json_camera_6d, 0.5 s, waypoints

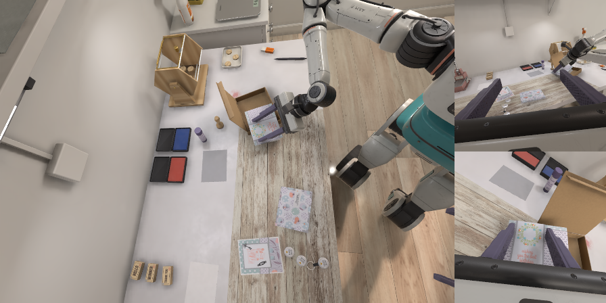R 120 -82 832, -58 31 76, -27 -95 18, 68. L 455 190 456, -87 -29 39, 40 -89 23, 128. Camera 826, -20 -37 -91
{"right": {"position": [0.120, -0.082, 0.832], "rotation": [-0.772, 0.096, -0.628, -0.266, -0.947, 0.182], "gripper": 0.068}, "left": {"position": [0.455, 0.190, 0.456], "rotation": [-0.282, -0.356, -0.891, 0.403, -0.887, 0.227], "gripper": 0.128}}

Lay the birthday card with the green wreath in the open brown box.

{"right": {"position": [0.105, -0.152, 0.875], "rotation": [-0.774, 0.067, -0.630, -0.307, -0.909, 0.281], "gripper": 0.063}, "left": {"position": [0.455, 0.190, 0.456], "rotation": [-0.282, -0.356, -0.891, 0.401, -0.887, 0.228], "gripper": 0.128}}
